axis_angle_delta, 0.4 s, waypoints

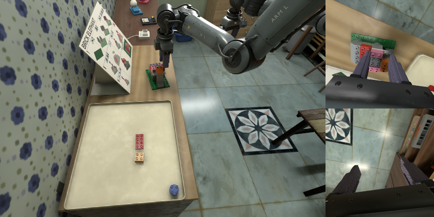R 464 6 127, 0 0 -100, 0 100 0, 94. L 447 391 119, 0 0 -100, -98 19 0, 42. Base. Camera -139 708 609, 54 -29 -79, -45 -89 3

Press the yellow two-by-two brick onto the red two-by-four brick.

right position: 0.0 0.0 0.0
left position: -11.8 9.4 -0.3; rotation: -0.04 0.04 -1.00 5.8
base: 0.0 0.0 0.0
